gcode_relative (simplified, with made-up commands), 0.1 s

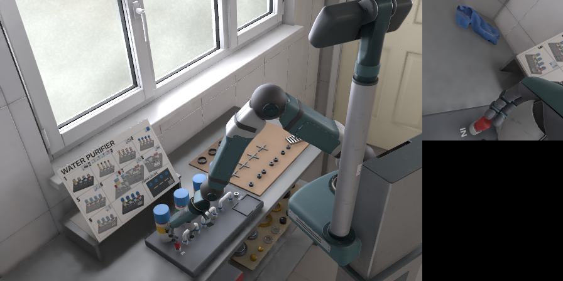R 334 480 96, 0 0 -100, 52 85 0, 33, tips 15 23 125, 21 70 126, 4 71 125. Base. Camera -571 822 1166, 72 -39 -57, -51 -86 -6

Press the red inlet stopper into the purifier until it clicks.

G91 G1 X0.0 Y0.1 Z-1.1 A0.0 B0.0 C0.0 S33.4
